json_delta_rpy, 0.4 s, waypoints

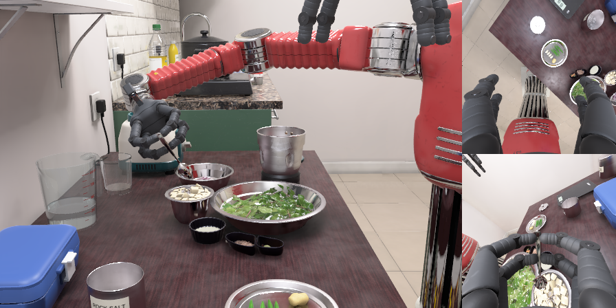R 472 -488 185, 32 89 -32, 73 -45 -52, 4, tips 18 -11 130, 18 9 130, -18 9 130, -18 -9 131. L 509 -33 399, 0 0 -100, 0 -100 0, 126, tips 18 74 147, 18 -74 147, -18 -74 147, -18 74 147. Camera 987 246 406, -66 -70 -26, -72 69 -1

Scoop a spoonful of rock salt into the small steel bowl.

{"right": {"position": {"x": 57.1, "y": 49.1, "z": 19.0}, "rotation": {"roll": -7.1, "pitch": -3.0, "yaw": -0.8}, "grip": 0.00, "thumb": {"thumb_x": 0.0, "thumb_y": 4.0, "thumb_z": -1.9}, "index": {"index_x": 0.0, "index_y": -8.5, "index_z": -5.5}, "middle": {"middle_x": 0.0, "middle_y": -6.7, "middle_z": -3.7}, "ring": {"ring_x": 0.0, "ring_y": 8.6, "ring_z": -6.0}}, "left": {"position": {"x": 0.3, "y": 0.1, "z": -0.1}}}
